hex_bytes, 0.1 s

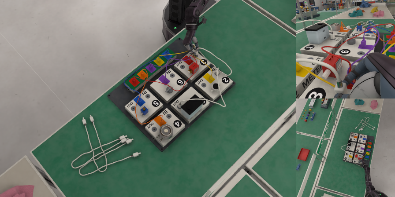R 178 1407 960, 46 72 -53, -74 -2 -67, 4, tips 13 28 104, 13 51 105, 6 38 52, -8 36 47, -18 35 43. Base. Camera 1486, -5 90 44, 100 5 0

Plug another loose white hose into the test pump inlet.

7E27FC81080983780AFFF800800800800800800800800800800800800800800800800800800
